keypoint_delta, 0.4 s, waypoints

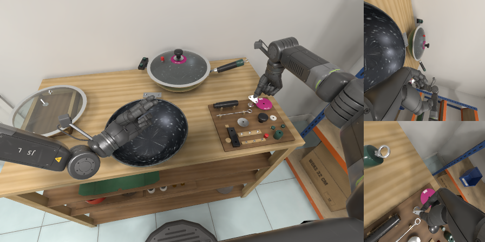R 323 547 564, -42 87 -24, 75 49 44, 0, tips 15 42 124, 16 54 125, 6 44 67, -10 40 60, -21 40 54. L -87 361 341, 82 -48 30, -3 -57 -82, 42, tips 15 -18 124, 24 -75 125, 7 -75 125, -10 -40 66, -21 -39 60. Base. Head -10 52. Camera 630, 0 79 61, 100 0 0

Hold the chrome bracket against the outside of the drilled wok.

R496446498498497495497498496t501506498i501494498m500501498r500500499l500501499 L500500500500497496500502503t500500500i500501500m500500500r499500500l500500500 B500500500
